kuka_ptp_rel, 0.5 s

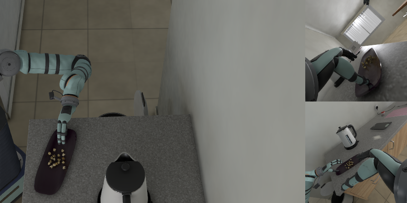R joints 110 82 -26 128 -108 86 -78, 458 -80 1111, 6 90 -42, 95 -18 -25, 81, tips 13 -10 103, 18 89 104, 3 90 105. L joints 62 66 -6 120 100 -61 20, 582 141 951, 38 -47 -80, -48 64 -60, 71, tips 13 2 104, 18 -82 105, 3 -82 105. Torso joints 63. Camera 1292 -364 2316, -34 50 -80, 77 64 7

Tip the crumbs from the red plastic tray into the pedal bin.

R: PTP_REL {A1 -0.11, A2 0.00, A3 -0.02, A4 -0.04, A5 0.00, A6 -0.08, A7 -0.05}
L: PTP_REL {A1 -18.67, A2 1.81, A3 20.48, A4 0.74, A5 20.44, A6 -2.06, A7 -17.52}
L: GRIP(72.2)
L: SET_thumb({thumb_x -1.0, thumb_y 0.0, thumb_z 0.2})
